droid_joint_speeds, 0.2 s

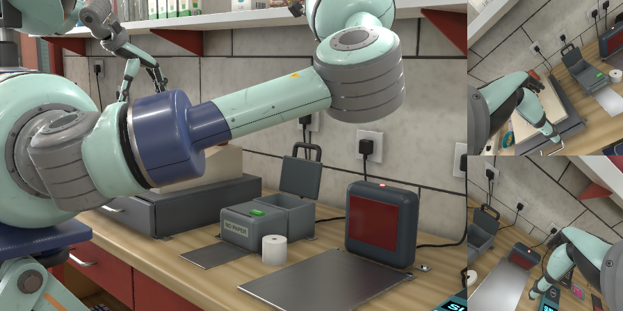R joints 113 45 -80 91 -101 90 -135, 604 -234 369, 0 0 -100, 100 0 0, 71, tips 15 -12 123, 16 104 124, 6 44 82, -10 40 75. L joints -5 129 36 128 105 -63 59, 428 242 346, 0 0 -100, -100 0 0, 96, tips 15 12 123, 21 -106 124, 4 -106 125, -13 -107 122. Torso joints 393. Camera -199 -802 448, 64 74 -20, 75 -66 0

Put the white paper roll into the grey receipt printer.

[0.00, 0.00, 0.00, 0.00, 0.00, 0.00, 0.00, 0.25, 0.000, 0.000, 0.000, 0.000, 0.000, 0.000, -0.001, -0.003, -0.017, 0.001, -0.008, -0.014, 0.00, 0.00, 0.00, 0.00, 0.00, 0.00, 0.00, 0.00, 0.000, 0.000, 0.000, 0.000, 0.000, 0.000, 0.000, 0.000, 0.000, 0.000, 0.000, 0.000, 0.000]
